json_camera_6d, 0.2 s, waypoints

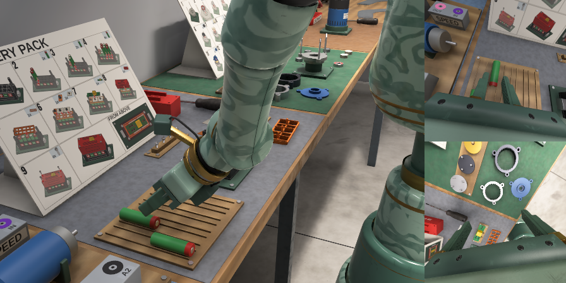R 194 -312 1283, 0 90 43, 98 -9 18, 110. L -95 98 768, -64 51 58, 44 -38 82, 29. Base. Camera 467, 0 -91 -42
{"right": {"position": [0.194, -0.312, 1.283], "rotation": [-0.203, -0.417, 0.886, 0.979, -0.088, 0.183], "gripper": 0.110}, "left": {"position": [-0.095, 0.098, 0.768], "rotation": [-0.635, -0.772, -0.020, 0.435, -0.380, 0.816], "gripper": 0.029}, "base": [0.000, 0.000, 0.000]}

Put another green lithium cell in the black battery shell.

{"right": {"position": [0.194, -0.312, 1.283], "rotation": [-0.203, -0.417, 0.886, 0.979, -0.088, 0.183], "gripper": 0.110}, "left": {"position": [-0.095, 0.102, 0.770], "rotation": [-0.639, -0.769, -0.023, 0.432, -0.383, 0.817], "gripper": 0.029}, "base": [0.000, 0.000, 0.000]}
